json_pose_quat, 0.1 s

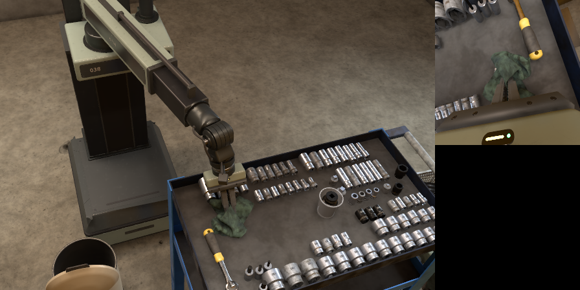R 784 204 912, 34 8 -94, -6 -99 -11, 6. Camera 1470 -147 2063, -61 26 -75, 34 94 5
{"arm": {"position": [0.784, 0.204, 0.912], "rotation": [0.049, -0.983, 0.041, -0.170], "gripper": 0.006}}

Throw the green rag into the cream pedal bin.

{"arm": {"position": [0.787, 0.171, 0.912], "rotation": [0.050, -0.983, 0.041, -0.170]}}
